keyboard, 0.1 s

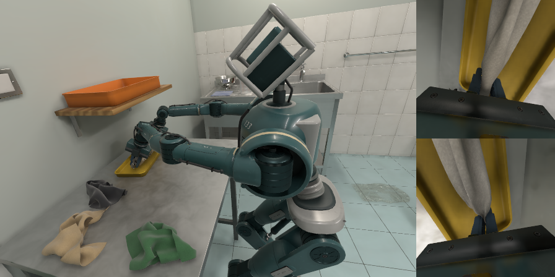R -383 480 1047, -48 87 5, -87 -48 12, 5. L -413 480 811, -48 88 5, 87 48 -10, 18. Base. Camera 1330, -4 42 91, 99 10 0

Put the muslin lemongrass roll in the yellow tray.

R> f1 x5 L> f1 x8
